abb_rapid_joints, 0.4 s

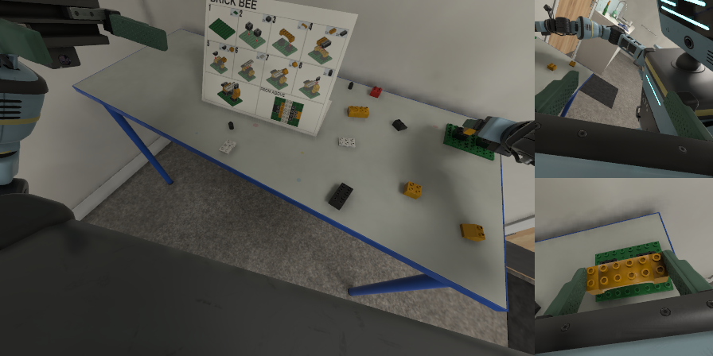R joints 117 55 -101 80 -147 41 74, 739 -453 74, 80 -22 -55, -27 -96 0, 94. L joints 68 52 2 118 -36 78 -18, 377 223 360, -16 -98 -7, -94 13 33, 110. Torso joints 315. Base. Camera 210 18 451, 52 14 -84, 26 -97 0
T_ROB_R: MoveAbsJ [117.5,55.1,-100.6,80.4,-147.3,41.1,74.4], vmax, fine, tool0;
T_ROB_R: g_MoveTo 94.2;
T_ROB_L: MoveAbsJ [68.0,52.0,1.7,117.8,-35.9,78.2,-18.5], vmax, fine, tool0;
T_ROB_L: g_MoveTo 110.0;
Set_torso [314.7];
Set_base [0.0,0.0,0.0];

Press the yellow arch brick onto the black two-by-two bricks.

T_ROB_R: MoveAbsJ [116.9,54.1,-100.7,78.6,-147.5,40.7,74.9], vmax, fine, tool0;
T_ROB_R: g_MoveTo 84.2;
T_ROB_L: MoveAbsJ [68.1,52.0,1.6,117.8,-35.8,78.1,-18.4], vmax, fine, tool0;
